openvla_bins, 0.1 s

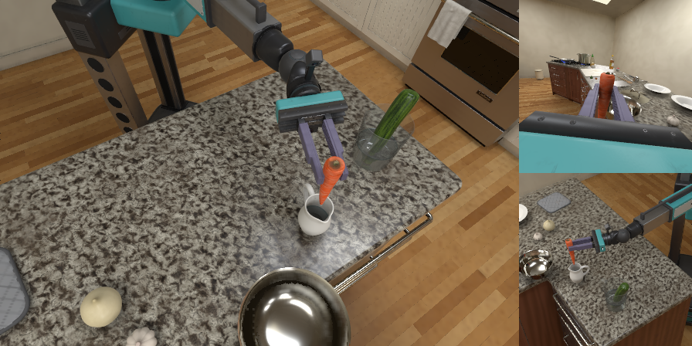R 122 1 523, 17 85 -50, -99 16 -5, 29. Camera 683, 2 -54 -84

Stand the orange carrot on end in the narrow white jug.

128 128 128 128 128 128 43
